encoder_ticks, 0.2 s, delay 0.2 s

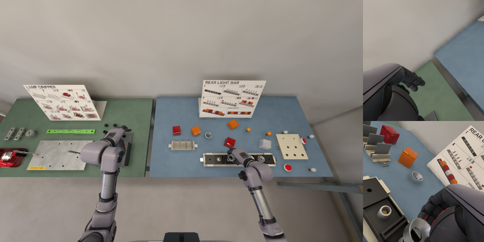R joints -28 23 115 28 -50 -14, 326 -329 76, 0 -1 -100, 94 34 0, 39, tips 15 19 124, 23 73 125, 5 72 126, -12 43 56, -28 40 51. L joints -10 14 132 10 -84 10, 400 309 231, 0 0 -100, -100 0 0, 96, tips 15 12 123, 26 -105 124, 5 -106 125, -16 -106 122, -40 -102 103. Torso joints 652. Base. Head 0 66. Camera 219 0 892, 41 0 -91, 0 -100 0
1733,2308,3362,2367,1483,1892,39,15,19,124,23,73,125,5,72,126,-12,43,56,-28,40,51,1929,2212,3548,2160,1097,2158,96,15,12,123,26,-105,124,5,-106,125,-16,-106,122,-40,-102,103,652,0,0,2048,2049,2797

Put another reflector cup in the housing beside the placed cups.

1731,2298,3334,2373,1506,1869,25,16,31,122,22,67,124,5,66,123,-12,43,56,-27,39,51,1929,2211,3548,2158,1097,2157,96,15,12,123,26,-105,124,5,-106,125,-16,-106,122,-40,-102,103,652,0,0,2048,2049,2797
